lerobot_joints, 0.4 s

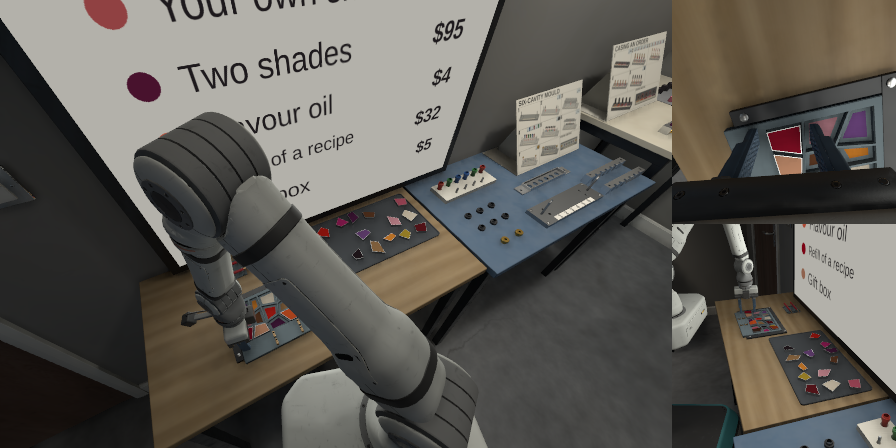R joints -51 40 125 1 14 130, 324 323 23, 0 1 -100, 99 17 0, 55. Torso joints 484. Base. Camera 1 137 774, 66 -11 -74, -17 -99 0
{"j1.pos": -50.6, "j2.pos": 40.2, "j3.pos": 125.4, "j4.pos": 1.2, "j5.pos": 14.0, "j6.pos": 129.9, "grip.pos": 50, "t1.pos": 484.2, "forward.pos": 0.0, "left.pos": 0.0, "turn_left.pos": 0.0}

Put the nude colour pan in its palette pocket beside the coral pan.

{"j1.pos": -48.5, "j2.pos": 35.5, "j3.pos": 127.1, "j4.pos": 1.1, "j5.pos": 17.0, "j6.pos": 128.9, "grip.pos": 50, "t1.pos": 484.2, "forward.pos": 0.1, "left.pos": 0.0, "turn_left.pos": 0.0}
